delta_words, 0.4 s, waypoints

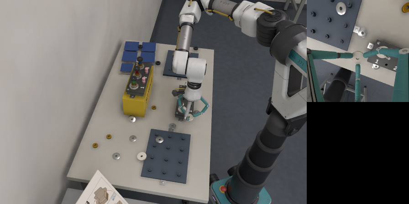R 182 1015 814, -2 99 -14, 36 13 92, 33, tips 0 -22 166, 21 12 166, -20 12 167. Base. Camera 1063, 1 74 67, 100 -2 0

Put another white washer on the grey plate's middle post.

R left 10 up 35 away 137 tipaway 7 cw 17 tipright 2 close 15t500503499i497498499m502498499 B500500500
